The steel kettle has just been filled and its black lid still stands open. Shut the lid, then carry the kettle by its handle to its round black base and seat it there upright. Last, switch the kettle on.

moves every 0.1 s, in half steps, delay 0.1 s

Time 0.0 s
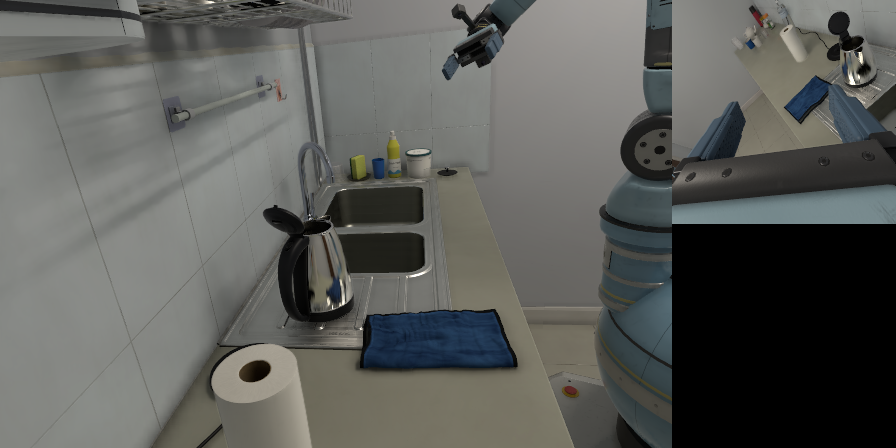C522 R573513504453530417425537555094e660435481

R500498500
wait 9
Re507500504
hold
hold
hold
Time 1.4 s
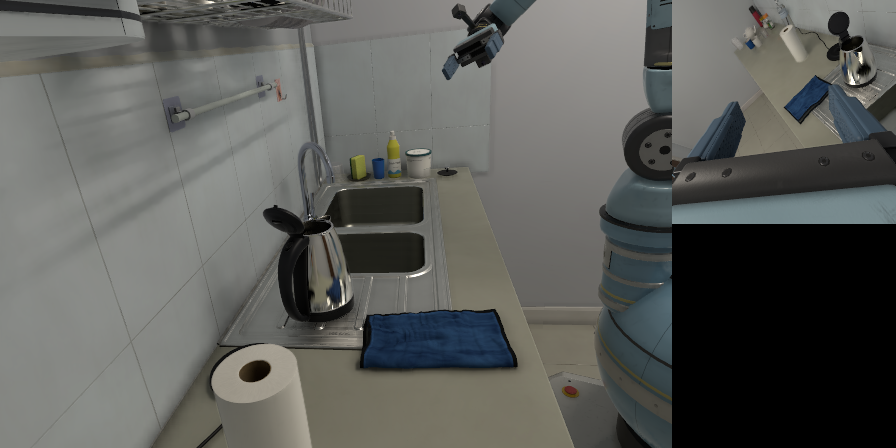C522 R573513504453530417425537555094e661435481

hold
hold
Re506500505
hold
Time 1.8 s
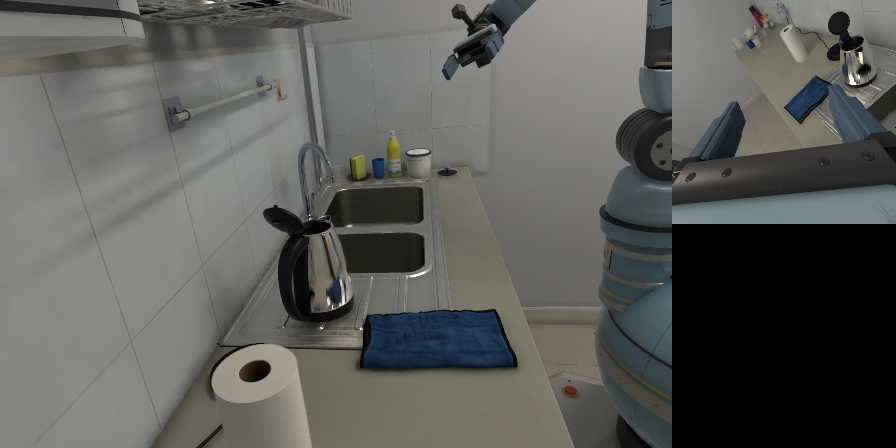C522 R573513504453530417425537555094e661435481

hold
hold
hold
Re508500506
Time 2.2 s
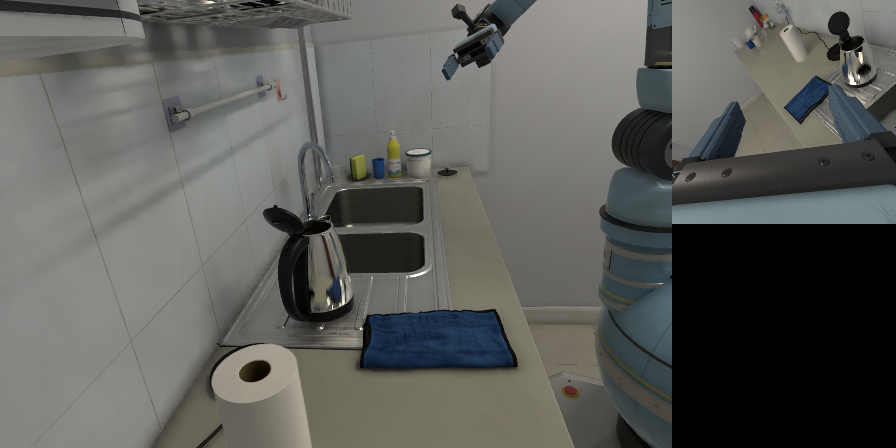C522 R573513504453530417425537555094e662435482

hold
hold
Re511500508
hold
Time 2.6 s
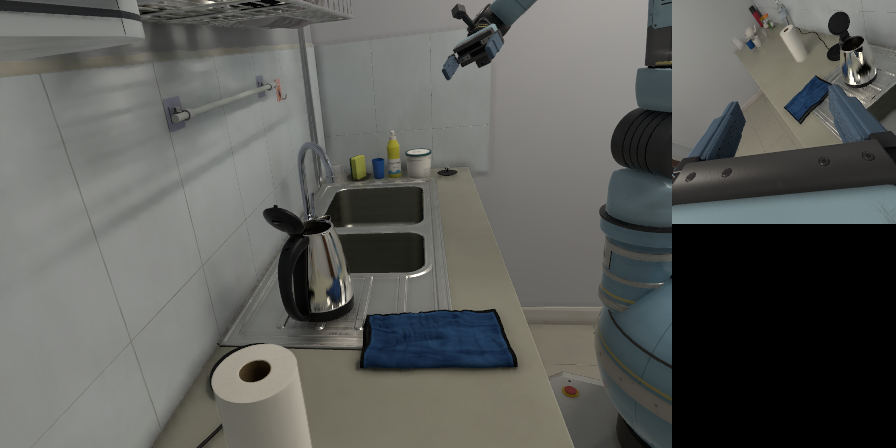C522 R573513504453530417425537555094e663435483

Re514500512
hold
R503496499e520502517
Re528502524
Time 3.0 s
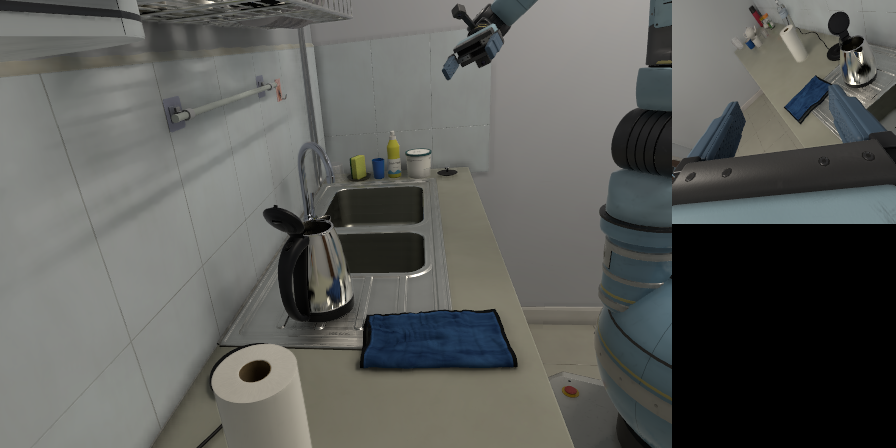C522 R573513504453530417425537555094e665435485

Re533504528
Re534506534
Re542508540
Re546512547
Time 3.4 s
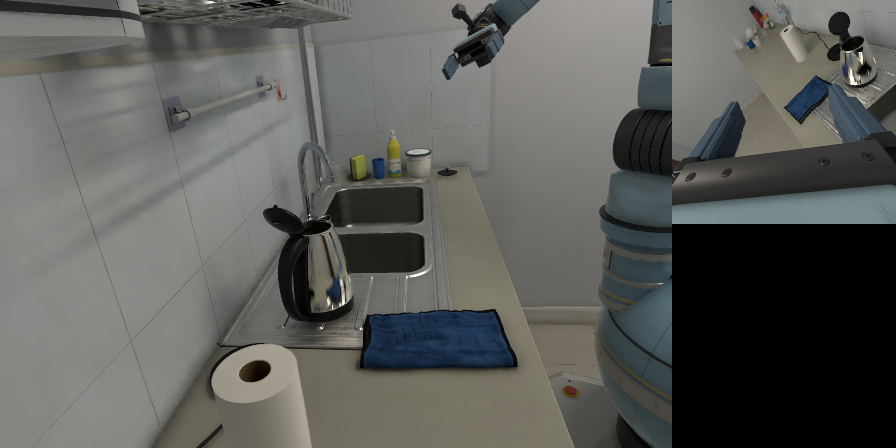C522 R573513504453530417425537555094e672436491

Re548514550
Re549518553
Re548520555
Re547522556
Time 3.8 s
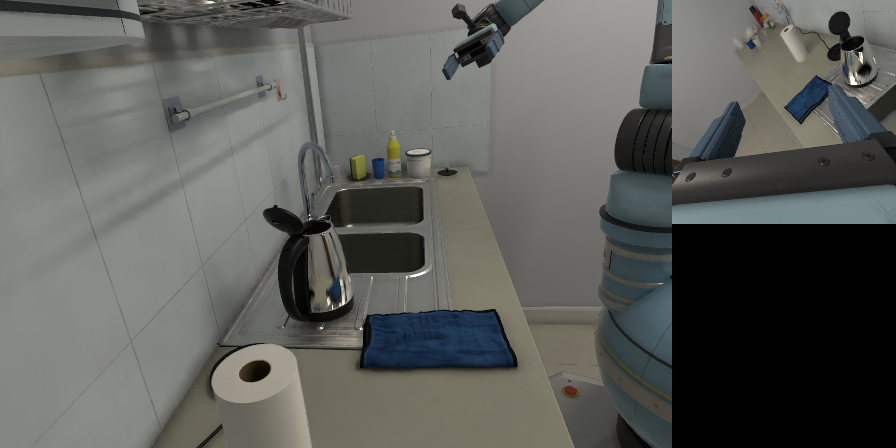C522 R573513504454530417425537555094e682438502

Re544524557
Re543526556
Re541528555
Re538530556
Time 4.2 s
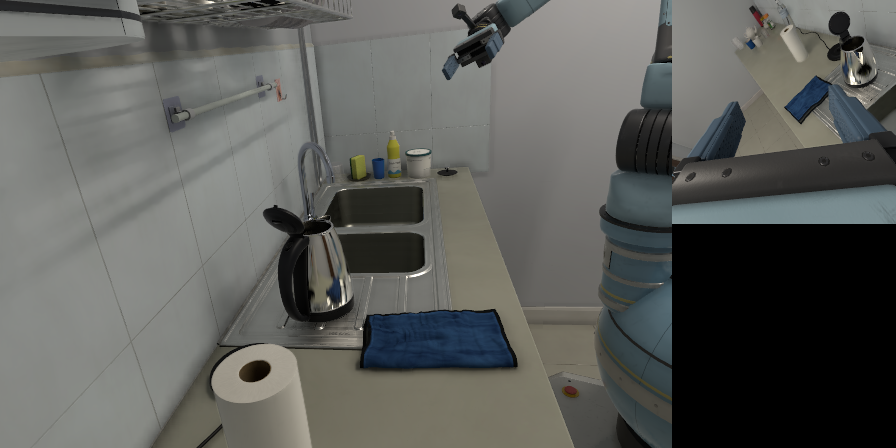C522 R573513504454530417425537555094e691444514

Re536532557
Re534534556
Re532536555
R494502495501502498460e522528541
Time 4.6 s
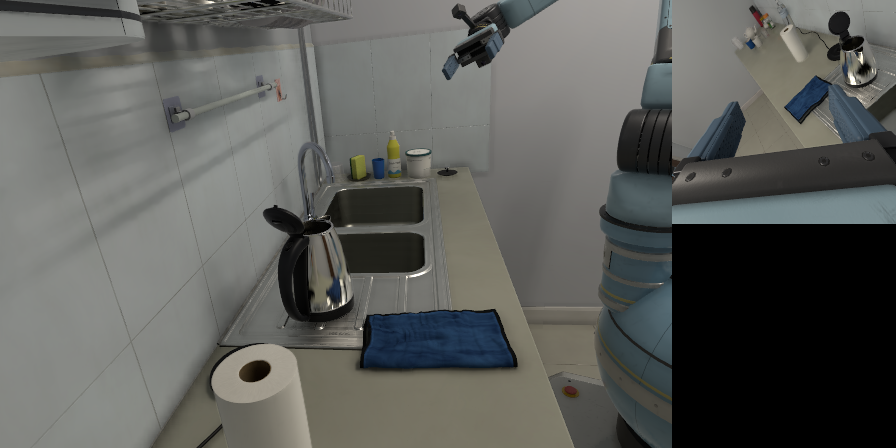C522 R573513504454530417425537555094e701452528

R481510481504508497460e502506513
R464520461506516497460
R445528442509524496460
R431536430510528494460
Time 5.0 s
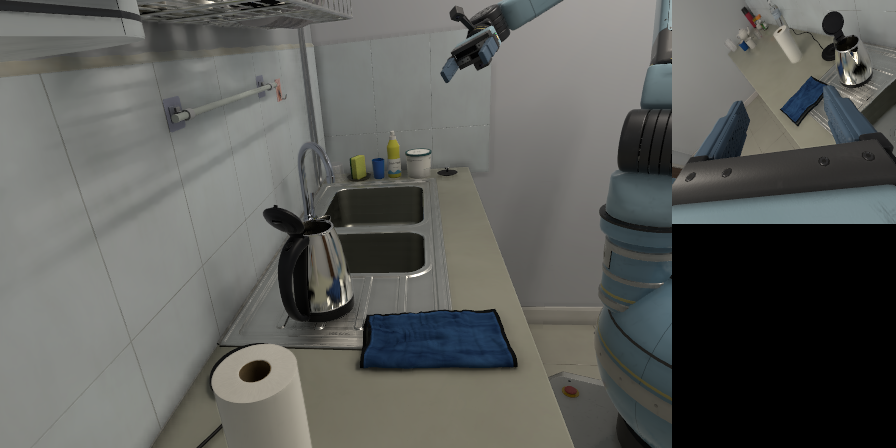C522 R568516498448534422431537562074e698451527

R426538425511530492460e448468461
R428538426511530492460e445472467
R428538426511530492460e439474470
R430538427511530492460e433478474
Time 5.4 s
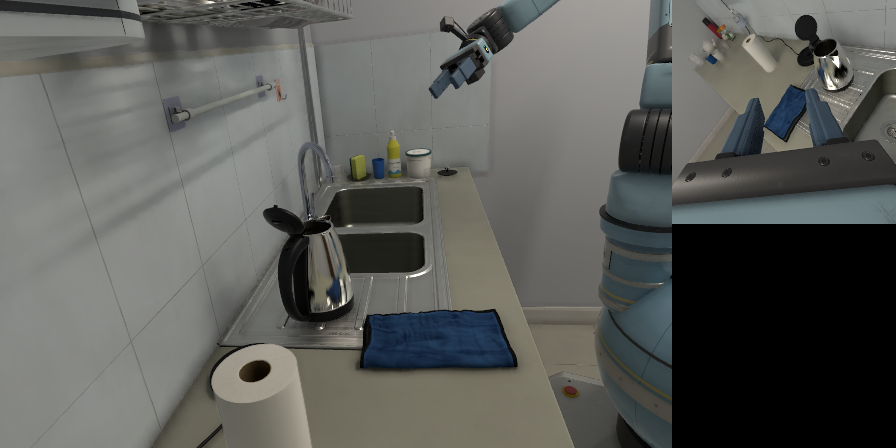C522 R552524483435542437447535578038e686444519

R434536432511530492466e431482477
R440532437510528494500e428480469
R447530443510524494500e428472431
R449528446508522493500e428466388
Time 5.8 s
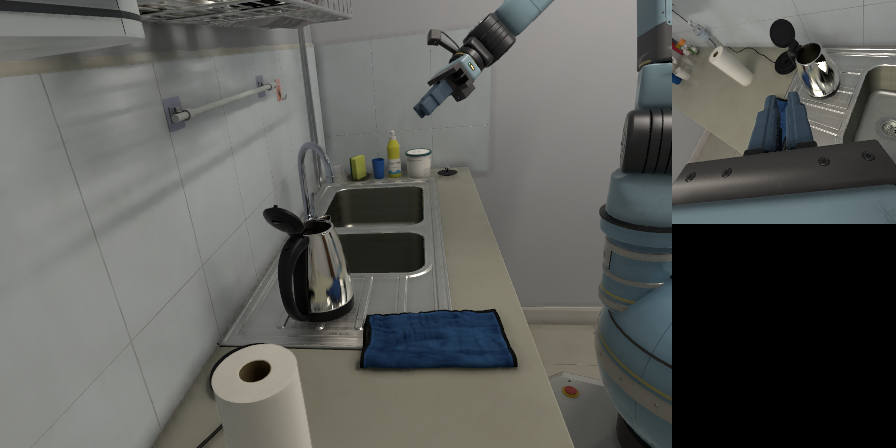C522 R540531470427549453464531588007e674441514

R449526446507522495500e430468362
R447526445509522496500e433476352
R447528445510524494500e436488342
R446528444508524493500e439500332
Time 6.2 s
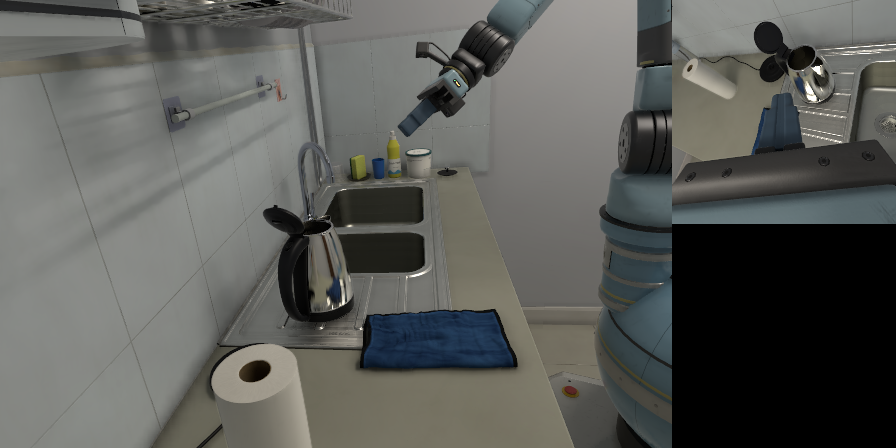C522 R528539457423556470482526595000e657435480

R444530443507524495500e442512327
R441528440509526496500
R438532438510528494500
R436534433511528492500
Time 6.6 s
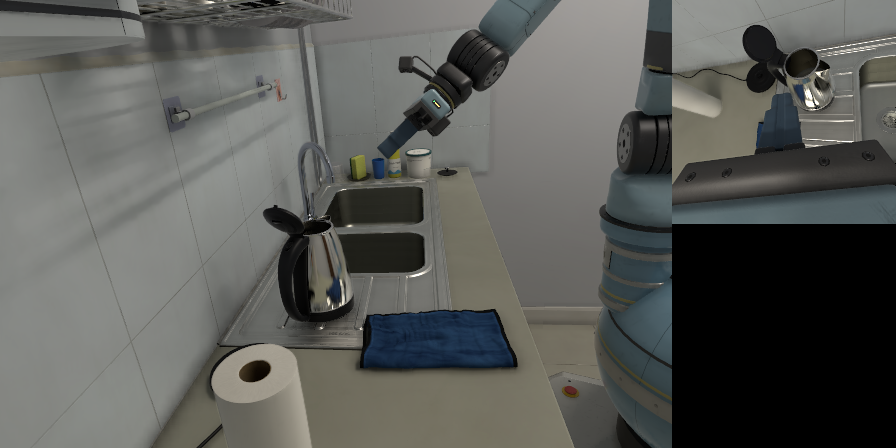C522 R517545446422560486499521598000e648437453

R435536430511530492500
R436536428511530492500
R434536427511530492500e443560402
R433534429513530493500e433556429
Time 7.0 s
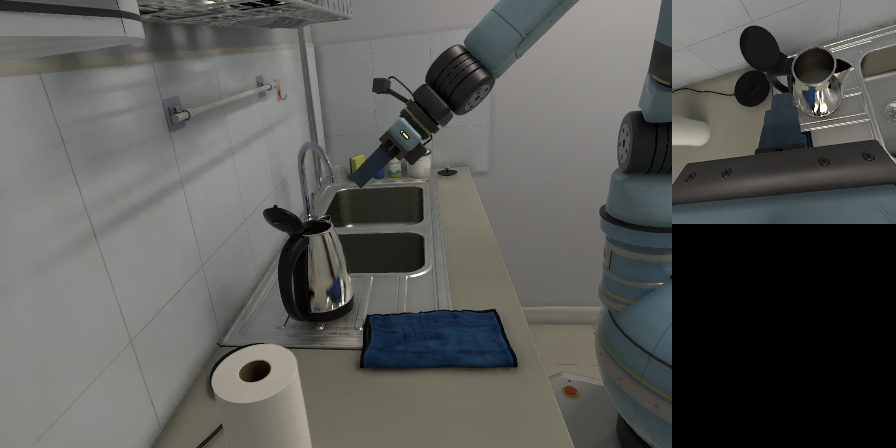C522 R502554430426566510523512596000e634452419

R434534427513530493500e426556448
R437534431510528494500e423556457
R448528443507524495500
R465520459506516497500
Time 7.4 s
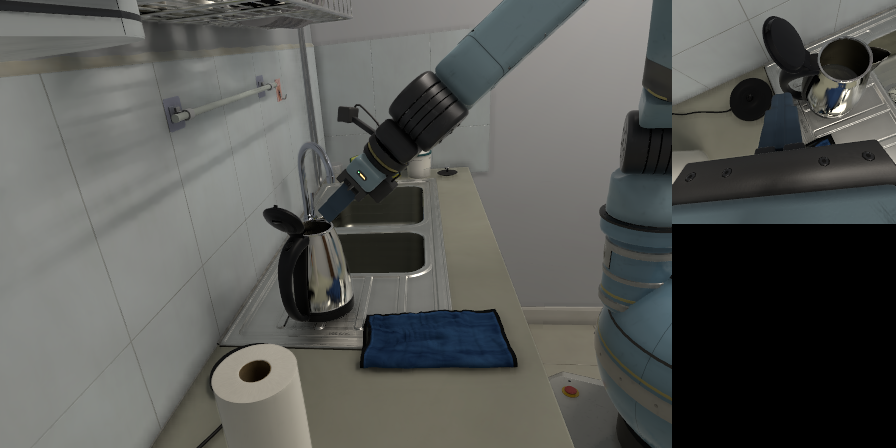C522 R489561416432568529542504591000e622460411

R483508477504508497500e473520491
hold
hold
hold
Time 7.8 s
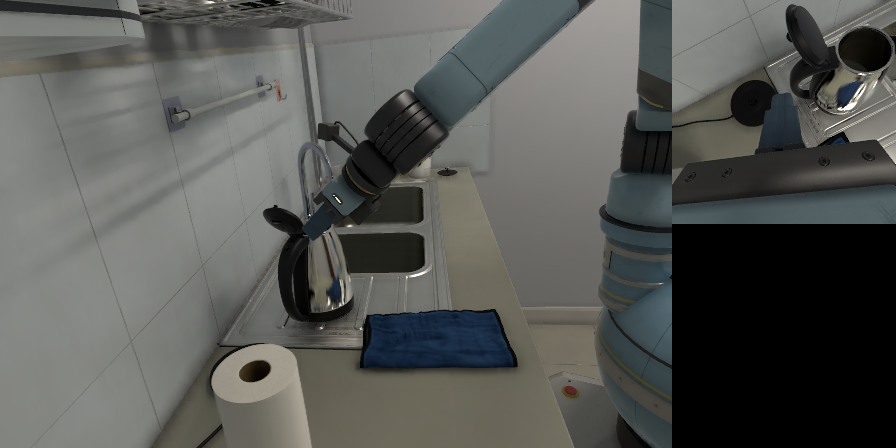C522 R484564411436568536549500587000e615466408

hold
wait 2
R501496498
R503494499
hold
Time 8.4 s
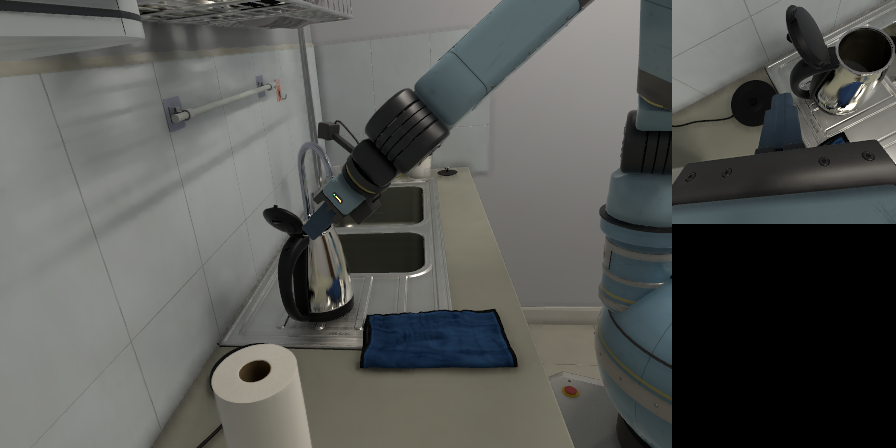C522 R485564411436568536549500587000e615466408

hold
R500498500
R500498500
R491504504
R476512512
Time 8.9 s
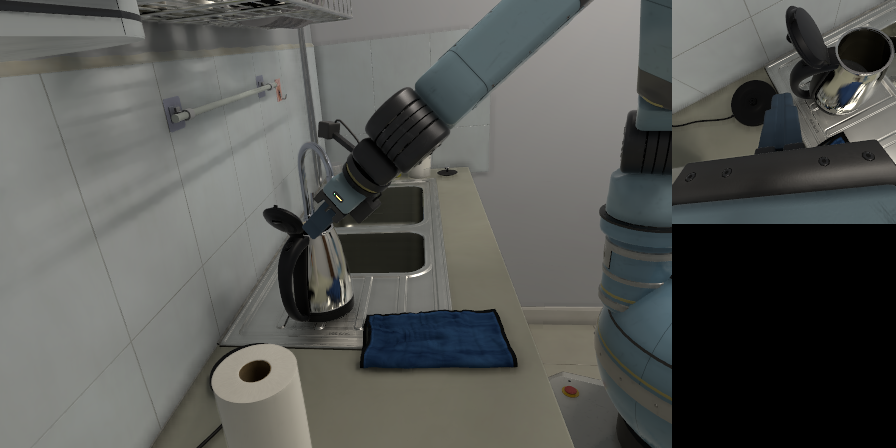C522 R485564411436568536549500587000e615465408

R456520524e453516516
R439526534e437524521
R432522543500502500500
R437504546
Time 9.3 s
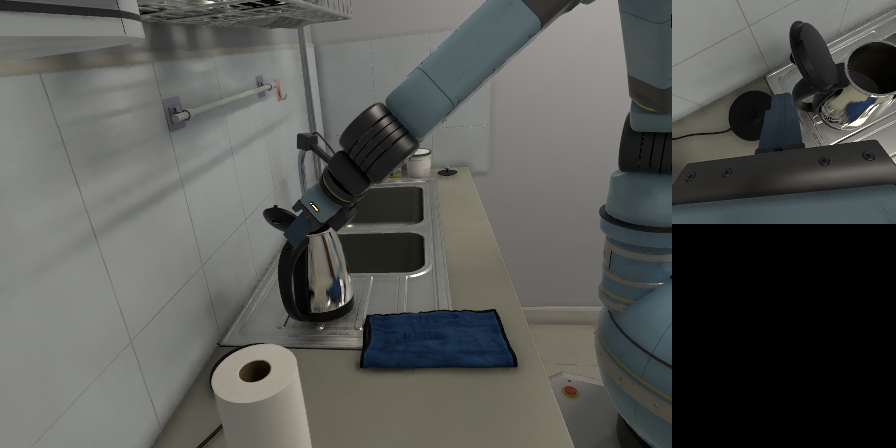C522 R474569417437568536549500587000e606469410

R461480549
R493462548
R521454547
R529460552
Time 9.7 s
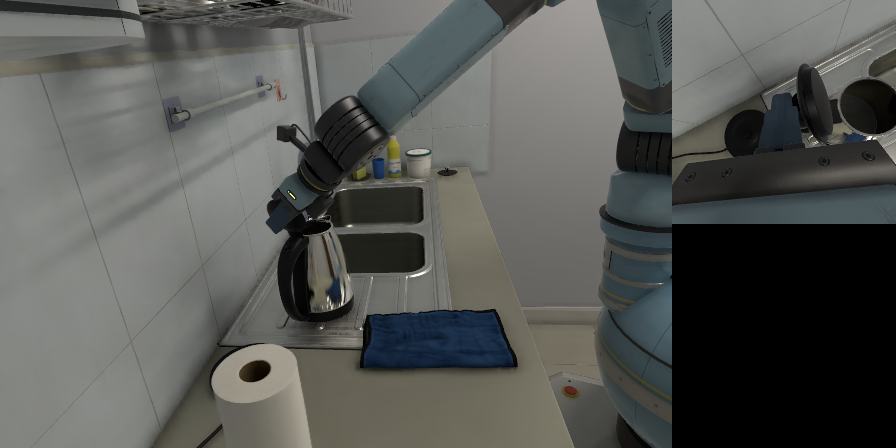C522 R469563428437568536549500587000e601467419

R534472556
R535486562
R534502561e522482509
R531520557
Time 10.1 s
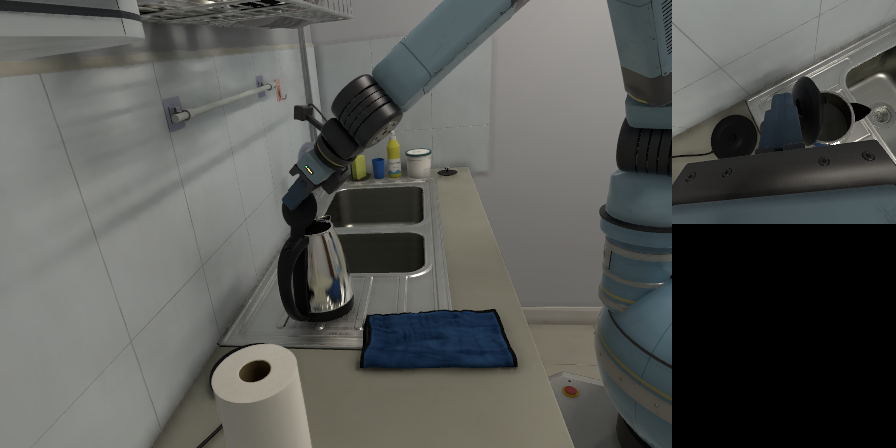C522 R476561441436568536549500587000e607461423

R527532548
R518538534
R510538516
R503532506
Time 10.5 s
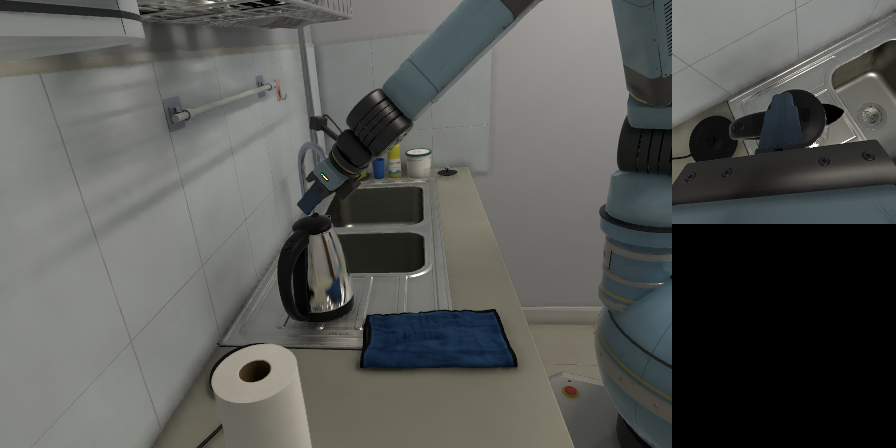C522 R479568448436568536549500587000e607462422

R502528501
R502528501
R503534499
hold
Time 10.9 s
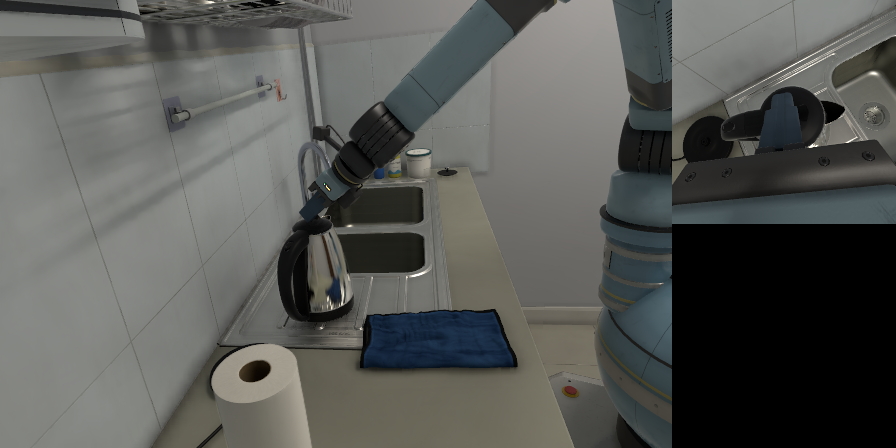C522 R480571449436567536549501587000e606465417

R498516499
R497488501
R499474502
R499474502
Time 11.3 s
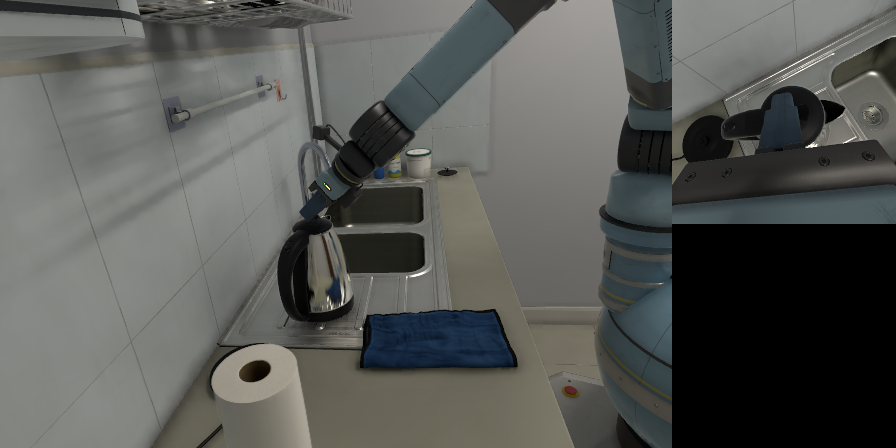C522 R480570448436568536549500587000e606464418

R501490498
hold
hold
R510496481501498503538
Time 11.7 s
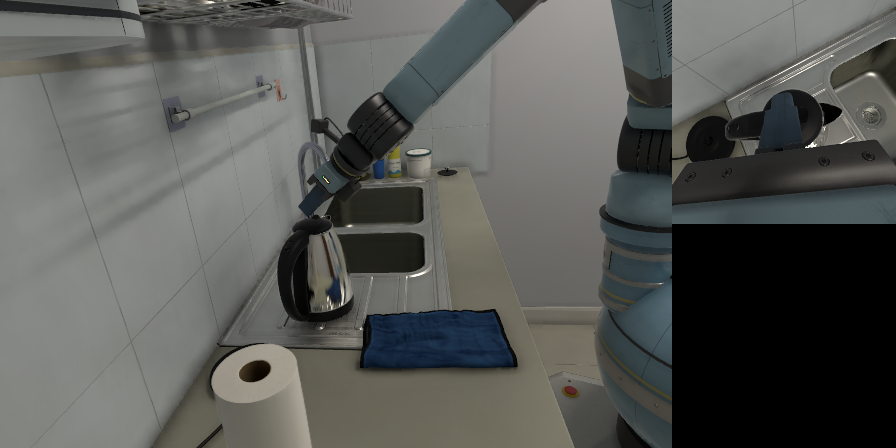C522 R480568448436568536549500587000e607462421

R522498458503496506500
R535502430506494510500
R537508418507492513500
R524526416508492515500
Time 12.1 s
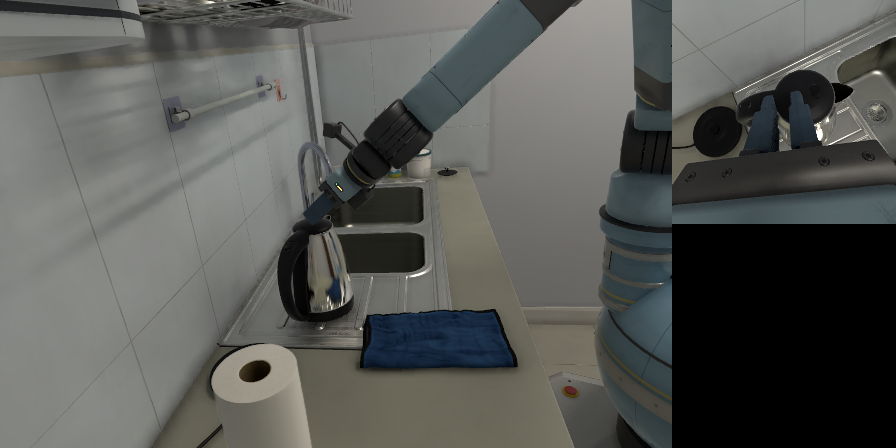C522 R486569436431563535546500589026e616467405

R505542426508492515500e538600364
R485554442507492513500e518614380
R475556462505492512500e504626394
R470556471504494509500
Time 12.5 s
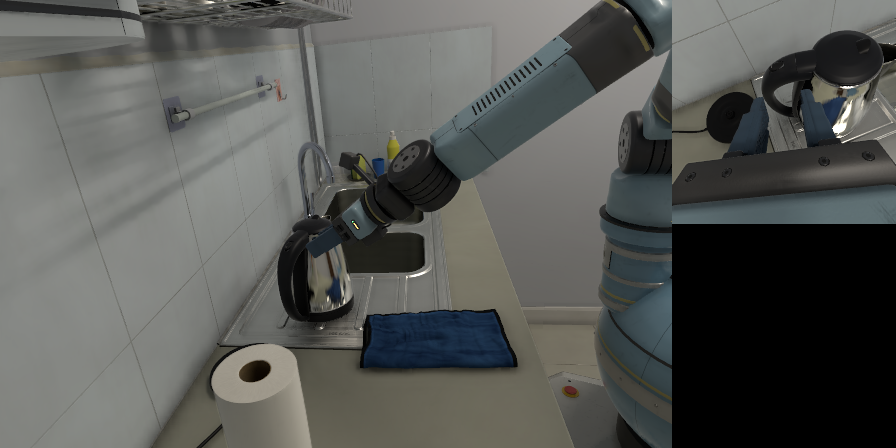C522 R485578424424555534541500591038e621483385

R476546476504496509500
R482532484
R491514491501498503500
hold
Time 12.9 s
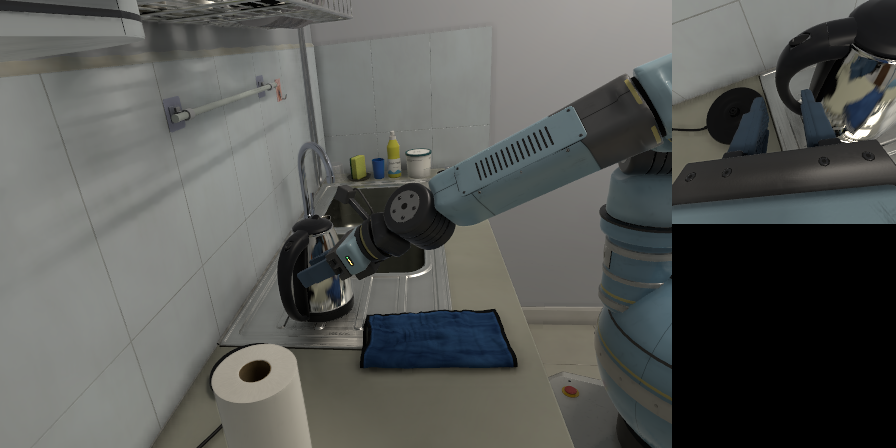C522 R480588420420550534539500592038e621506370

R501498498
hold
hold
hold
R491504504
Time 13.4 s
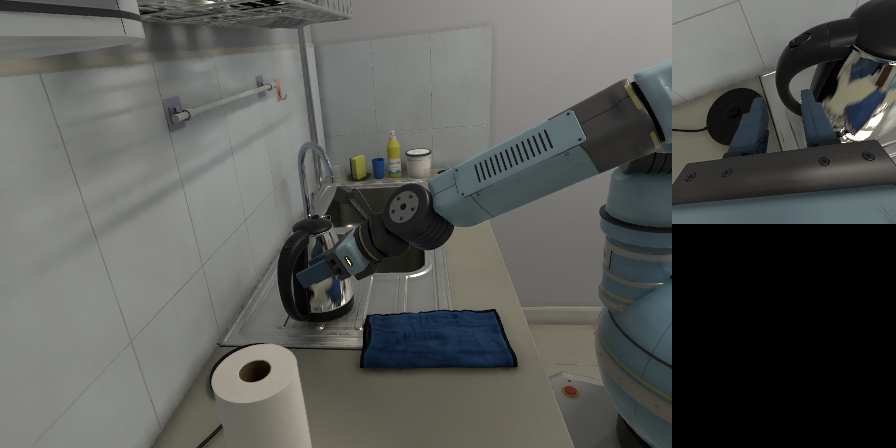C522 R480588420420550533538500592038e621508369

R479510509
R467518515
R461522518
R458524519
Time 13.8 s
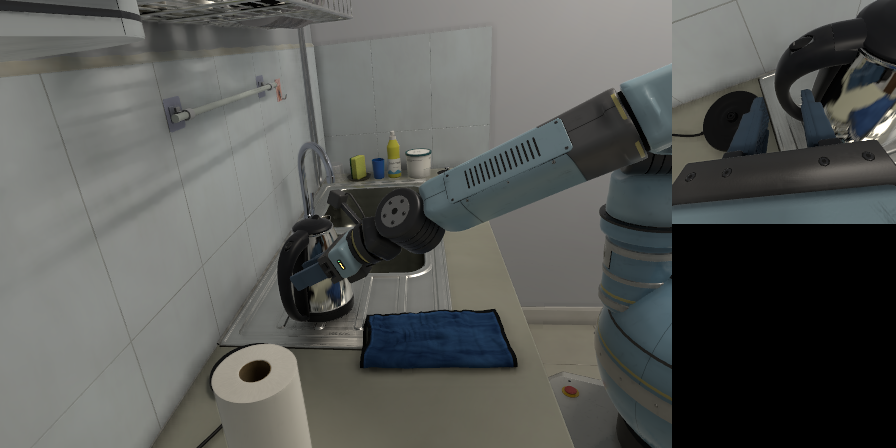C522 R475591422420550533538500592038e614513369

R460522515
R466518514
R470518514e469524508
R477510508e477518506
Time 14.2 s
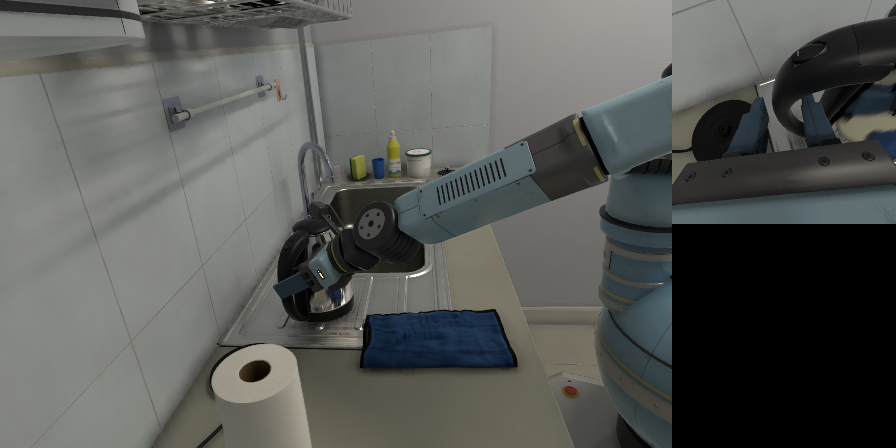C522 R467596426420550533538500592038e607519371

R486506506e485512503
R495502502e493508501
Re498504499
hold
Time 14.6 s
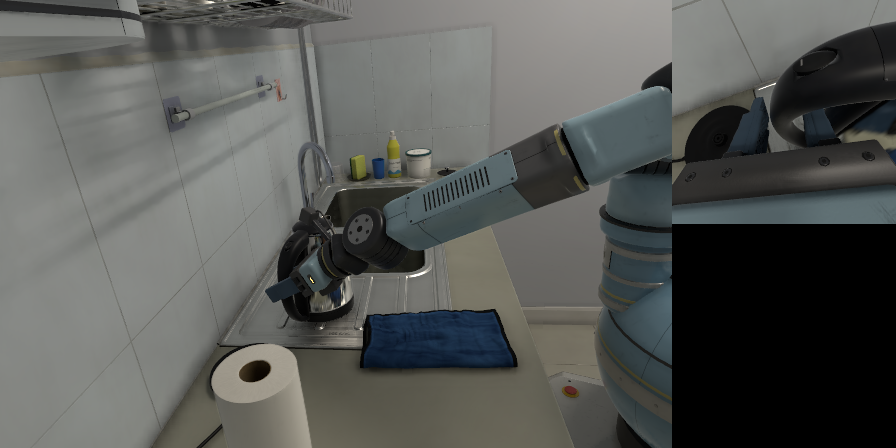C522 R464598427420550533538500592038e604520372

hold
R500496500502500501462
hold
hold
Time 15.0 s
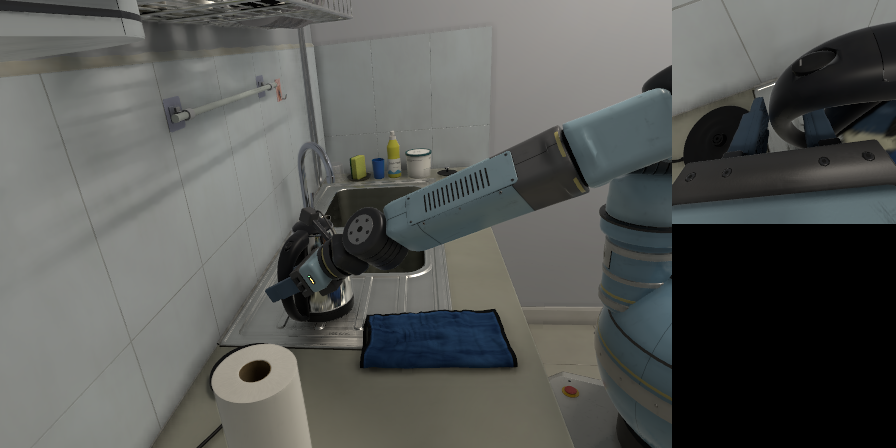C522 R464598427420550533538499592032e605521371

hold
hold
R501496498500500500500
hold
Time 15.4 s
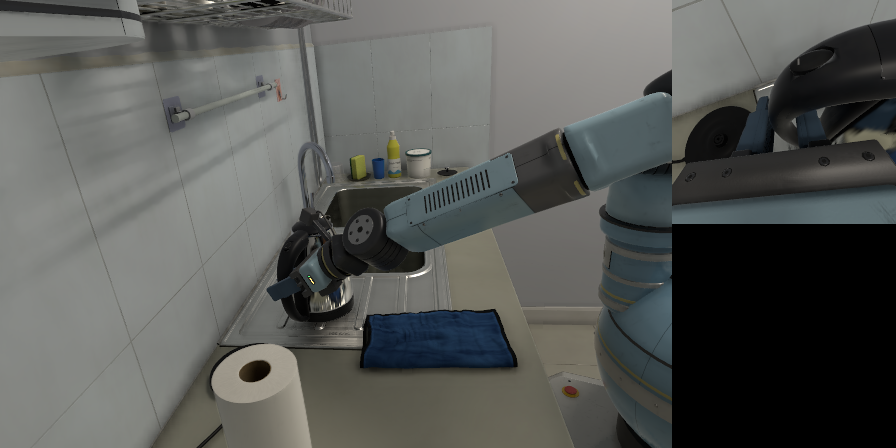C522 R464598427420550533538501592026e605522371

R502496501
hold
hold
R502486501
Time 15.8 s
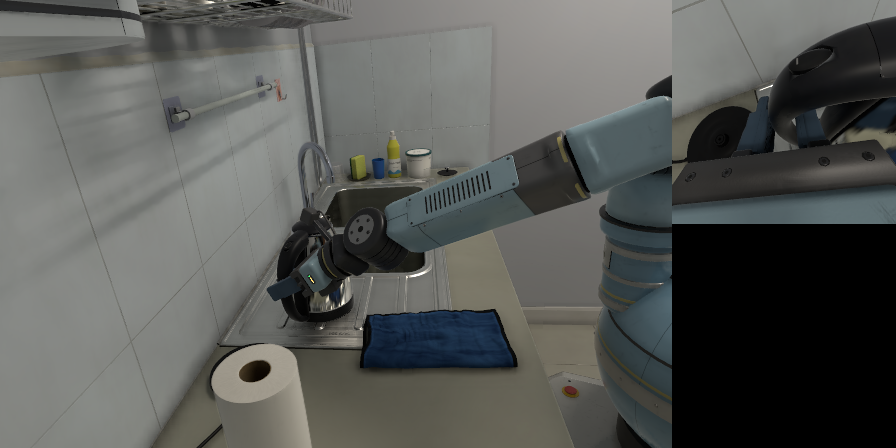C522 R464598427420550532538502592026e605523370

R502476501
R502462501
R502452501
R498446490509500496500
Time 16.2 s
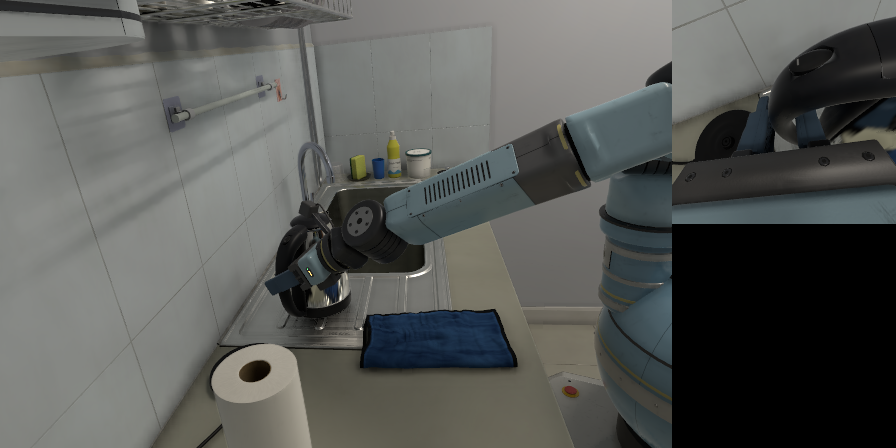C522 R463593426419550532538503592026e605519371

R492448480509500496500
R490460477
R491474479
R495486488506500497500
